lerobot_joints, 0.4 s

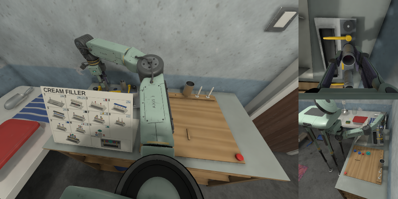R joints -6 106 -93 68 -78 91 -30, 713 415 915, 7 2 -100, 96 25 7, 34. Torso joints 611. Base. Head 11 47. Camera 234 15 1340, 67 13 -73, 19 -98 0
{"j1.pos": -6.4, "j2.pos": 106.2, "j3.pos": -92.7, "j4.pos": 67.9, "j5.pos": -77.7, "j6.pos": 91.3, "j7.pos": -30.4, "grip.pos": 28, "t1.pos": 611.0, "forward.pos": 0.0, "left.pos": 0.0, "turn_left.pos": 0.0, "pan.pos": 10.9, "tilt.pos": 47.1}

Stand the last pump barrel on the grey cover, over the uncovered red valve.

{"j1.pos": -6.0, "j2.pos": 106.0, "j3.pos": -92.7, "j4.pos": 69.1, "j5.pos": -77.6, "j6.pos": 91.1, "j7.pos": -29.7, "grip.pos": 20, "t1.pos": 611.0, "forward.pos": -0.1, "left.pos": 0.1, "turn_left.pos": 0.0, "pan.pos": 10.9, "tilt.pos": 47.1}
